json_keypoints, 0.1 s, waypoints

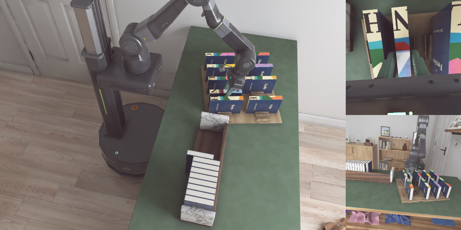R 552 -89 111, -27 -7 -96, -25 97 0, 33. Base. Camera 531 -1148 1281, -14 59 -80, 97 23 0
{"arm": {"points": [584.5, -80.6, 225.9, 558.7, -114.4, 110.6, 545.7, -63.3, 110.6]}, "base": [0.0, 0.0, 0.000]}

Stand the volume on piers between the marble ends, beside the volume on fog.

{"arm": {"points": [584.1, -81.0, 220.6, 558.7, -114.9, 105.3, 545.6, -63.7, 105.2]}, "base": [0.2, -0.1, 0.001]}
